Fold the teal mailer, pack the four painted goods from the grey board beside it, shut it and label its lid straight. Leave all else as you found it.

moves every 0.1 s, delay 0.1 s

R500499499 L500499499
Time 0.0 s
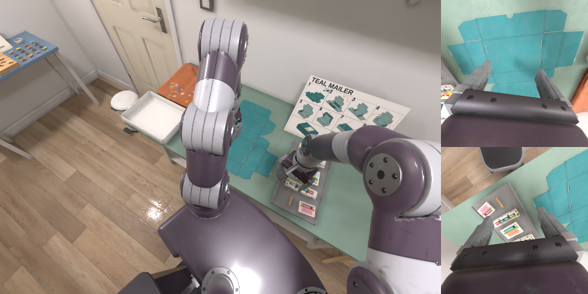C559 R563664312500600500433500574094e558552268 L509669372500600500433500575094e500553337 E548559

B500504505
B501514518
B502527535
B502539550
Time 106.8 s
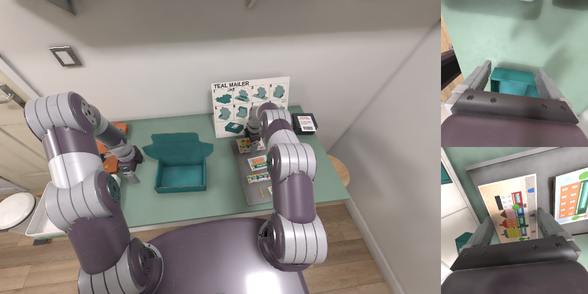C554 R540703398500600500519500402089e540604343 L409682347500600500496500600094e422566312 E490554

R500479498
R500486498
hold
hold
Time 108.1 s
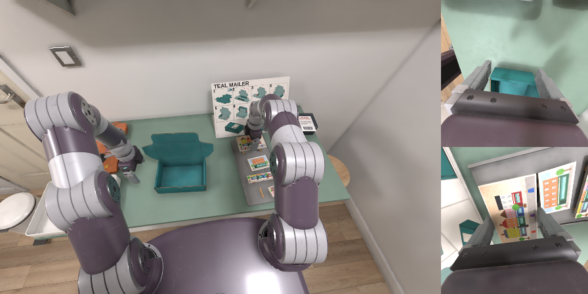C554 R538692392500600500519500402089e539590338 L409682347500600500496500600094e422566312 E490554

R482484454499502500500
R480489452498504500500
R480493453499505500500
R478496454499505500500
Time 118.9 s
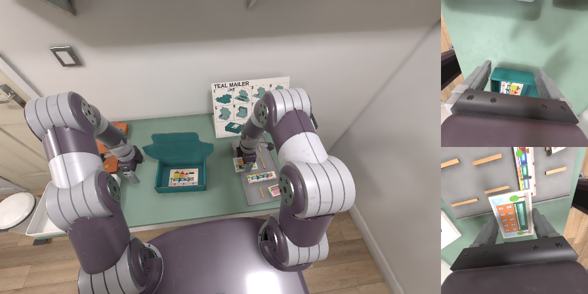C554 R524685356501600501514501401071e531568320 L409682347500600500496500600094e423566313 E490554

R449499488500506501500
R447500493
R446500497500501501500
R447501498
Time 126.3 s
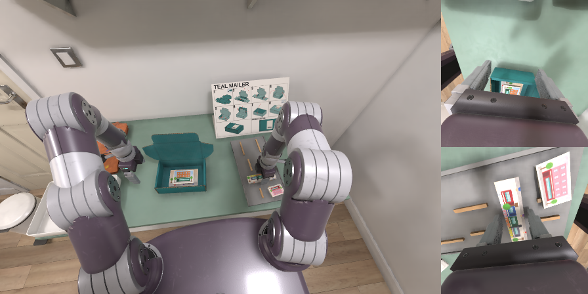C554 R549707350500600500519500402054e547583328 L409683347500600500496500600094e422566313 E490554

hold
R500499500501500500460
R500499500500500500460
R500499499500500500460
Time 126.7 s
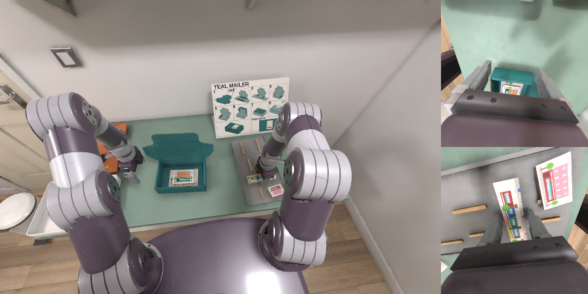C554 R549707350500600500519500402054e547584328 L409683347500600500496500600094e422566313 E490554

R500499499500500500490
R500498499500500500490
R500495499500500500490
R500490499
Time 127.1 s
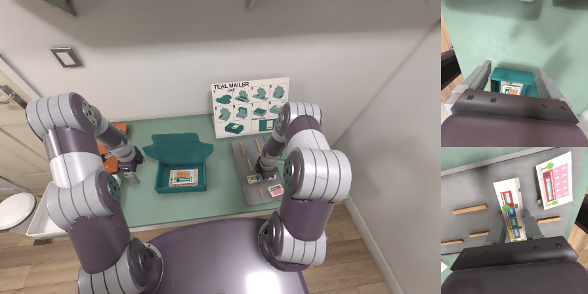C554 R549707350500600500519500402039e547584328 L409683347500600500496500600094e422566313 E490554

R500482499
R500476500
R500480499
R500487499
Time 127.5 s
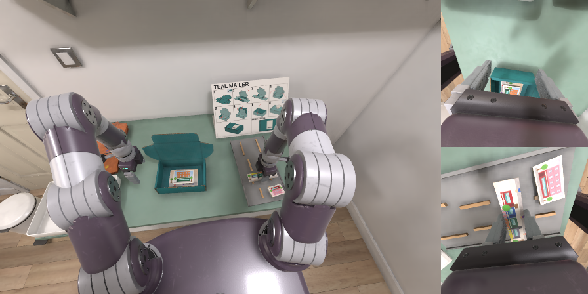C554 R549700350500600500519500402039e547578325 L409683347500600500496500600094e422566313 E490554

R500493499
hold
hold
R494495500
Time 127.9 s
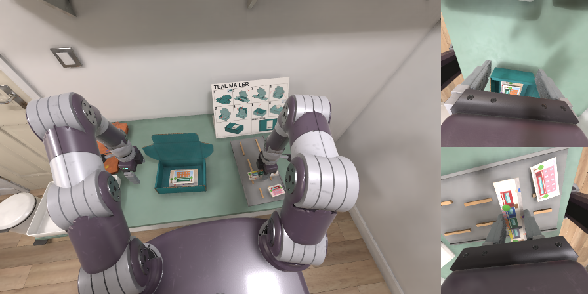C554 R549697350500600500519500402039e547575323 L409683347500600500496500600094e422566313 E490554

R486490499
R474484499
R463480499500501500500
R456481499500502500500
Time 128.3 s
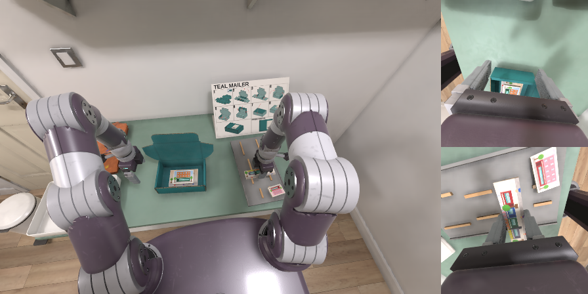C554 R543693350500600500519500402039e542572322 L409683347500600500496500600094e422566313 E490554

R452485499500503501500
R450491498500504501500
R449495498500505501500
R449497498500505502500
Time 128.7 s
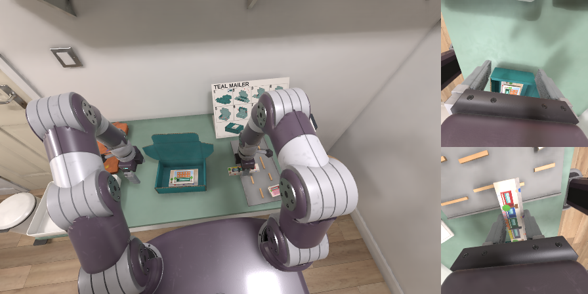C554 R522686350501600500514500401039e529567318 L409683347500600500496500600094e422566313 E490554

R449498498500505502500
R449499499500504501500
R449500500499503501500
R449500500
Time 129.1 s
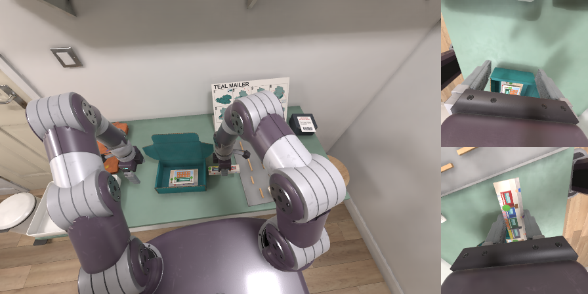C554 R500686350501600500507500400039e516569317 L409683347500600500496500600094e422566313 E490554

R449500500500501501500
R449501500
R449501501
R450503501
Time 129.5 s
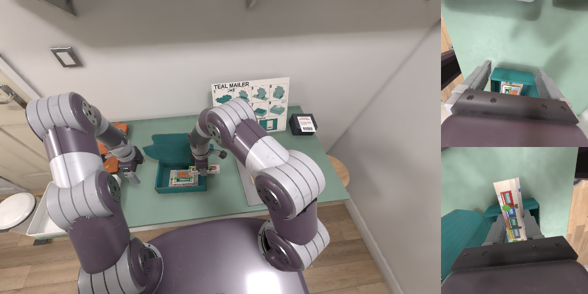C554 R477686350501600500505500400039e503574316 L410683347500600500496500600094e423566313 E490554

R454508501
R463520503
R472530504
R485534503
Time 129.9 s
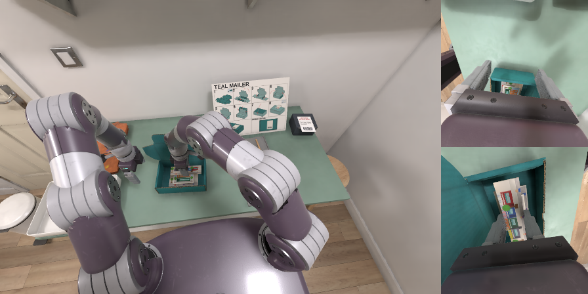C554 R457691351501600499505499400039e492585316 L410683347500600500496500600094e423566313 E490554

R495532501
R500522500
R501511499
R501506499
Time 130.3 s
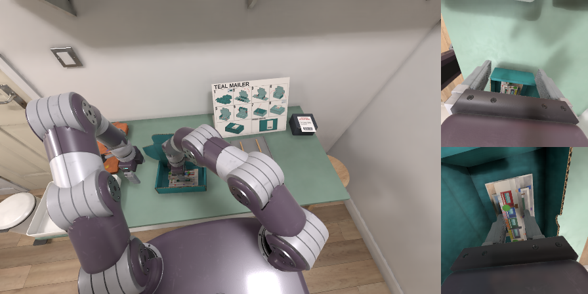C554 R453704352501600499505499400039e488597318 L410683347500600500496500600094e423566313 E490554

R501504500501500500510
hold
hold
hold
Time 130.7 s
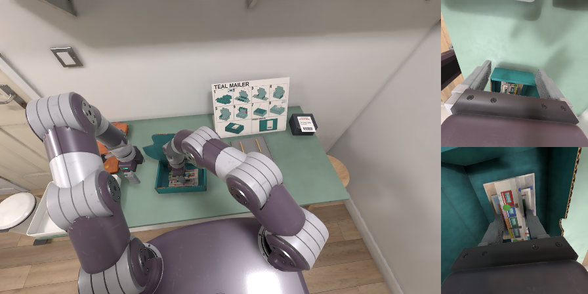C554 R453706352501600500505500400049e488598318 L410683347500600500496500600094e423566313 E490554

hold
R501499499
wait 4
R502499499
hold
hold
hold
R501491500
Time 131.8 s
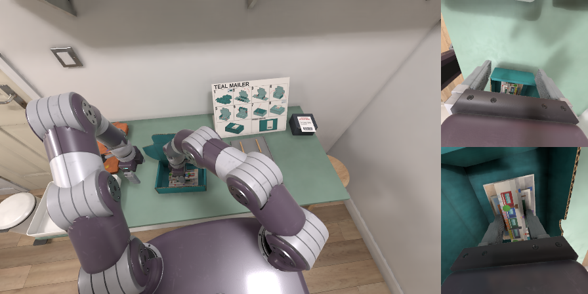C554 R453706352501600500505500400049e488598318 L410683347500600500496500600094e423566313 E490554

R501482500
R503470498
R507462495
R516462492
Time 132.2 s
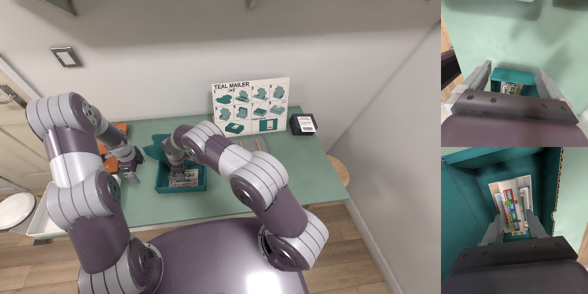C554 R454696351500600501505501400049e489592317 L410683347500600500496500600094e423566313 E490554

R527468490499500500500
R539480493
R548491498
R552497501
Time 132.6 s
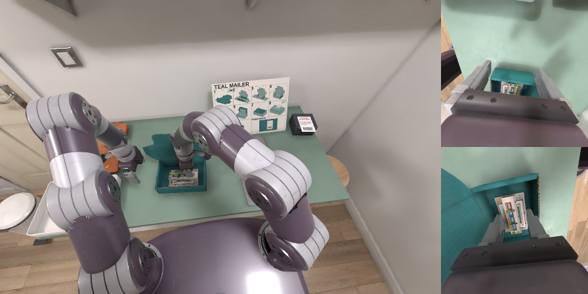C554 R467685349499600501505501400049e497577315 L410683347501600500496500600094e423566314 E490554

R553497501
R553497500
R554498499500499499540
R555498497500498499540
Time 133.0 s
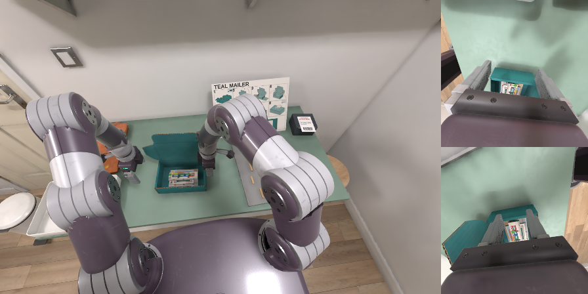C554 R490684349499600500505500400049e509570316 L410683347501600500496500600094e423566313 E490554

R554498495500497499540
R553498491500495499512
R553498488500494499500e530493494 Le500501501
R552498487500494499500
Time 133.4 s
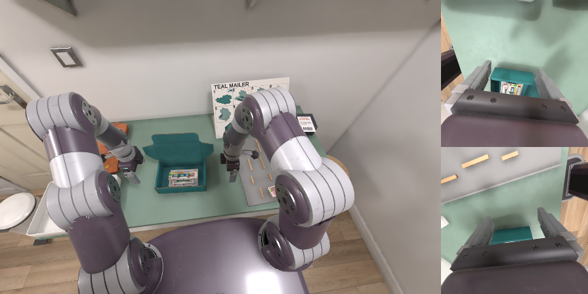C554 R513683347499600500511501401093e523565316 L409683347500600500496500600094e422566313 E490554

R552499486500494499500
R551499485499493499500
R552498486500493499500
R552499486500493499500
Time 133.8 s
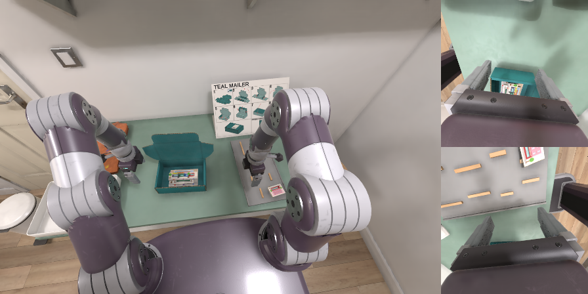C554 R535683342499600500521500402093e536562313 L409683347500600500496500600094e422566314 E490554

R551499486500493499500
R549498486500494498500
R546498487500494498500
R535499491499495499500
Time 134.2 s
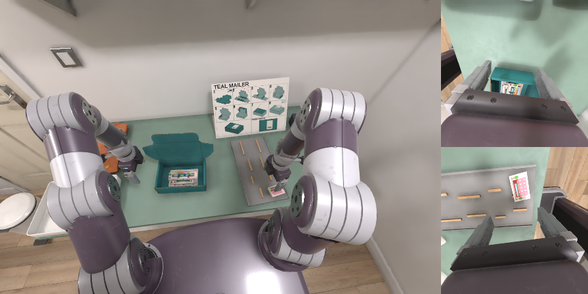C554 R556682336499600501531501405093e549561310 L409683347500600500496500600094e422566314 E490554

R522499494499497499500
R511499497
hold
hold
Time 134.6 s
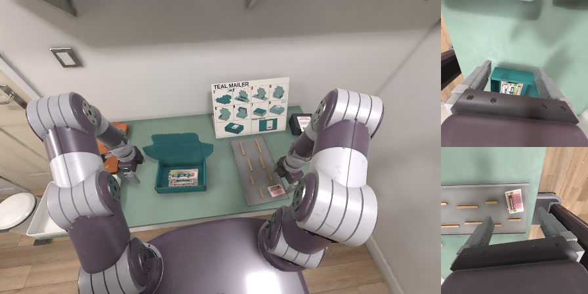C554 R565682334499600500535500406093e556561308 L409683347500600500496500600094e422566314 E490554

hold
hold
hold
R499500498
hold
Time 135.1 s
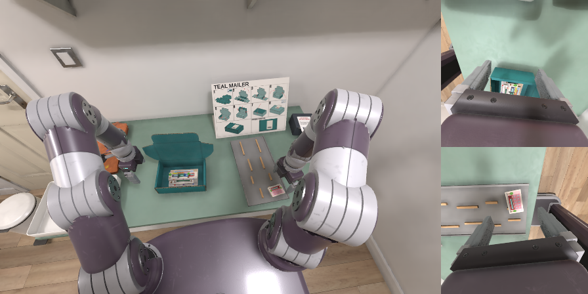C554 R565682334500600500535500406093e556561308 L409683347500600500496500600094e422566314 E490554

hold
hold
R501506500500500500468
R502516500
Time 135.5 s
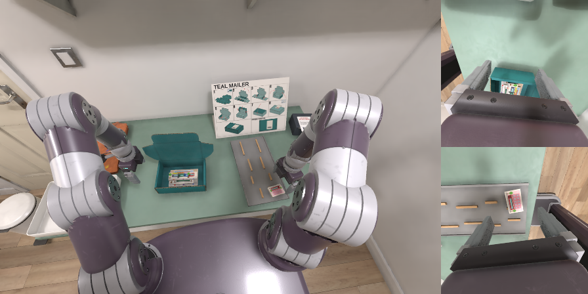C554 R565683334500600500535500406093e555561308 L409683347500600500496500600094e422566314 E490554

R505529500
R506537501
R505533501
R503525500
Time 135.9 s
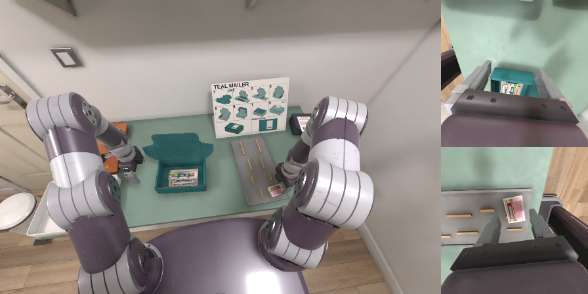C554 R566696335500600499535499406061e559571315 L409683347500600500496500600094e422566313 E490554

R501519499
R500516498
R500513499
R500511499
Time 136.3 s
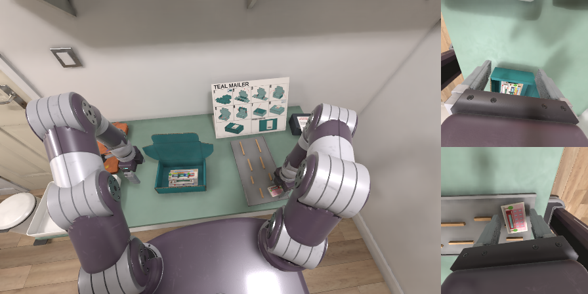C554 R567705335500600499535499406061e561579320 L409683347500600500496500600094e422566314 E490554

R500506499
hold
hold
R500499499501500500460
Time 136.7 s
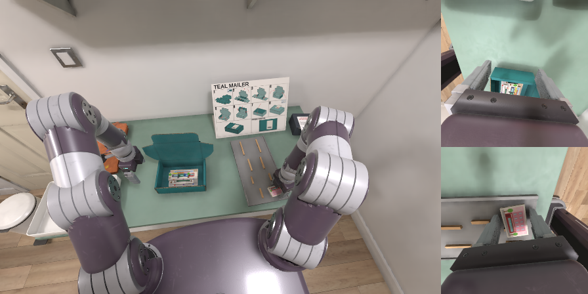C554 R567708335500600500535500406061e562582321 L409683347500600500496500600094e422566313 E490554

R500499499501500500460
R500499499500500500460
R500499500500500500490
R500499500500500500490
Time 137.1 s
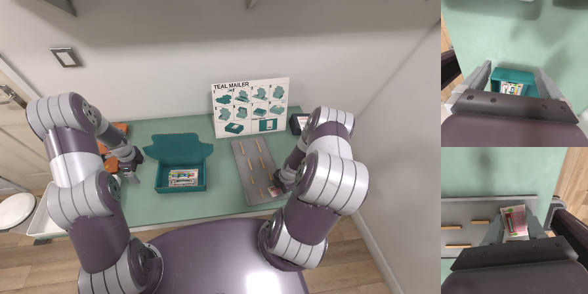C554 R567708335500600500535500406047e562582320 L409683347500600500496500600094e422566314 E490554

R500495499500500500490
R500489499
R500482499
R500477499
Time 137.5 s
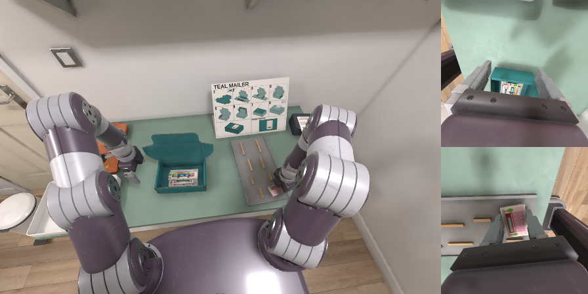C554 R567704335500600500535500406047e561580320 L409683347500600500496500600094e422566313 E490554

R500480499
R500487499
R500494500
R500498499
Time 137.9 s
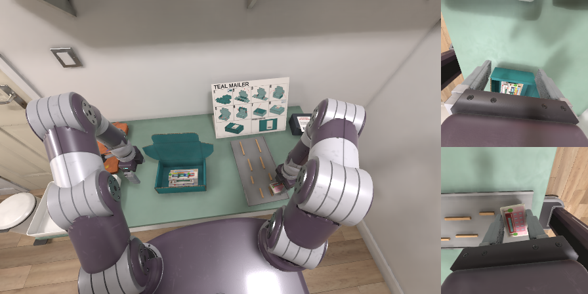C554 R567697335500600500535500406047e560573317 L409683347500600500496500600094e422566314 E490554

hold
hold
R493496501
R484491503
R471485507500501500500
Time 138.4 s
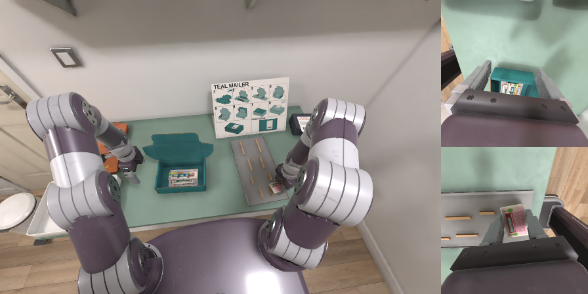C554 R566697335500600500535500406047e559572316 L409683347500600500496500600094e422566314 E490554

R460480510
R454481511500502500500
R451484511500504501500
R448489511500506502500
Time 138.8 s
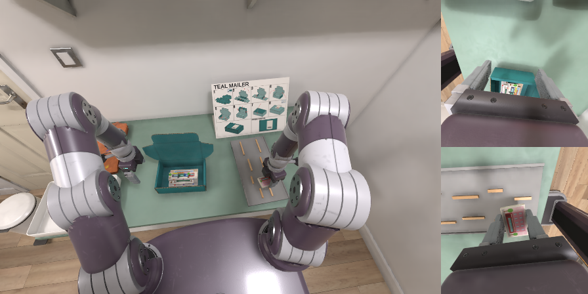C554 R550689339502600500533500406047e547566316 L409683347500600500496500600094e422566314 E490554

R447493511500508502500
R447496510500509501500
R447498510500509501500
R447499510500509502500
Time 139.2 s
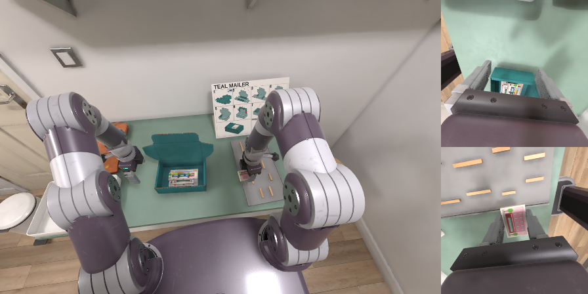C554 R527686344501600500522500402047e532565316 L409683347500600500496500600094e422566314 E490554

R446498509501509502500
R446499508500508501500
R446499506500506501500
R446500504
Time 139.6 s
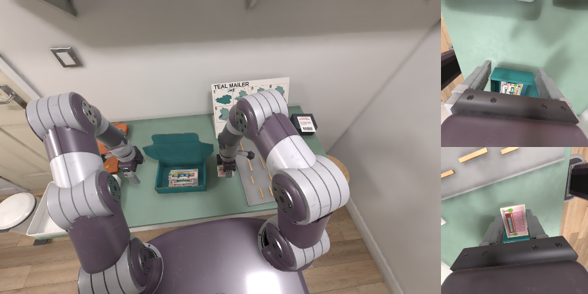C554 R504686348501600500509500400047e518568317 L409683347500600500496500600094e422566313 E490554

R446500503500502502500
R446500502
R446501501
R448502500
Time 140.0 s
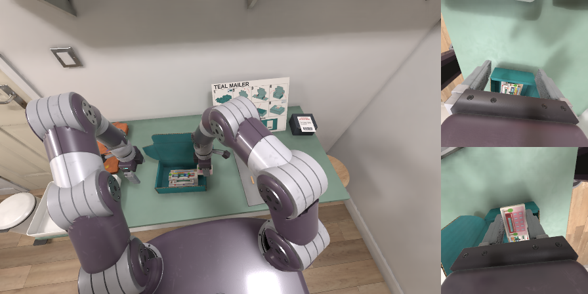C554 R480686350501600500505500400047e505573316 L410683347500600500496500600094e423566313 E490554

R451503501501500500500
R461511503501500496500
R474521504501500493500
R486529504501500494500
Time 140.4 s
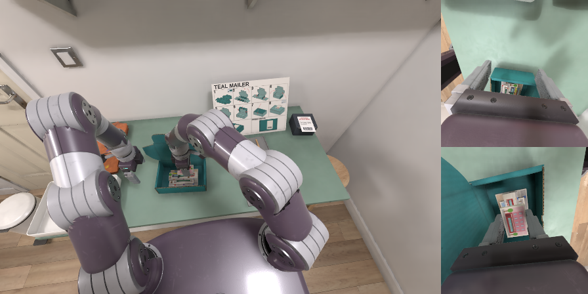C554 R459689351505600500505500400047e493583316 L410683347500600500496500600094e423566314 E490554

R495532502501500497500
R499525500
R501514499
R501507499
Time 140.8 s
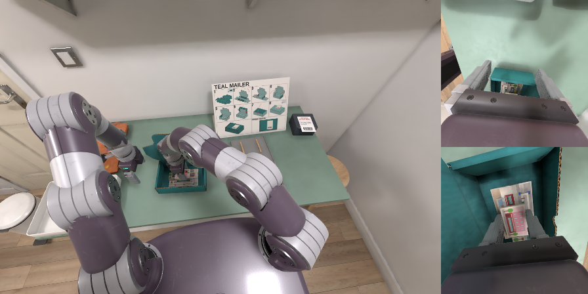C554 R455701352511599501505500400047e487596317 L410683347500600500496500600094e423566313 E490554

R501505499500500500510
hold
hold
R501499500
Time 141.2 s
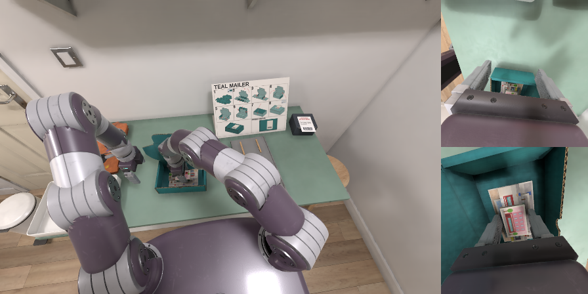C554 R455704352511599501505500400057e486598318 L410683347500600500496500600094e423566314 E490554

hold
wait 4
R502499500
hold
hold
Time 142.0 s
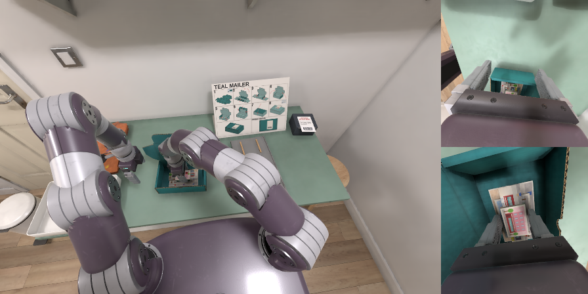C554 R456704352511599501505500400057e487598318 L410683347500600500496500600094e423566313 E490554

hold
R501492499 L501498498
R501482499 L501497495
R502471498 L501495492
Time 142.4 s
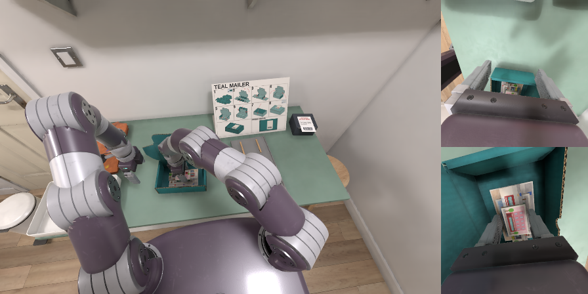C554 R456701352511599501505500400057e487597318 L410683346500600500496500600094e423566313 E490554

R504464495500500500537 L501493489
R513464488 L500491485
R523468481499500501500 L500489481
R534476478499500502500 L500488479
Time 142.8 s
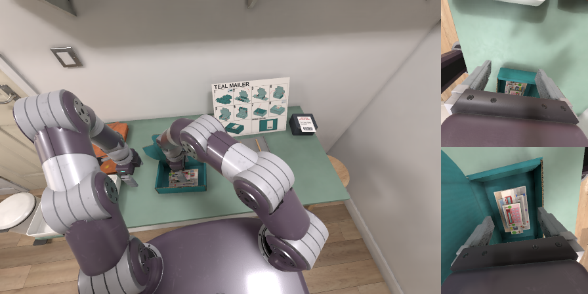C554 R459687349510599501505501400094e490584315 L409680341500600500496500600094e423563310 E490554

R542482477499500502500e528468486 L500487477500499500500
R545484477499500502500 L500487477
R544484477499500502500 L500487478
R545484477499500502500 L500488479
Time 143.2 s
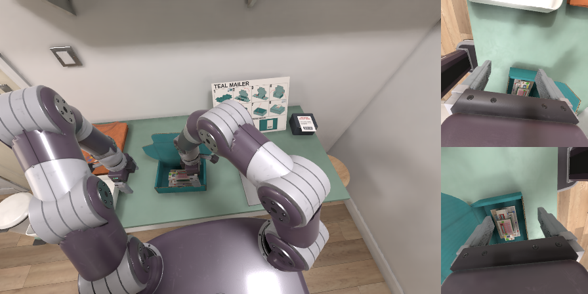C554 R476678339505600501506501400094e502568308 L409674332500600501495499600094e422556304 E490554

R545485477499500502500 L500490480
R543485478499500502500 L500491484
R540486479499500502500 L501493487
R530489484 L501495491
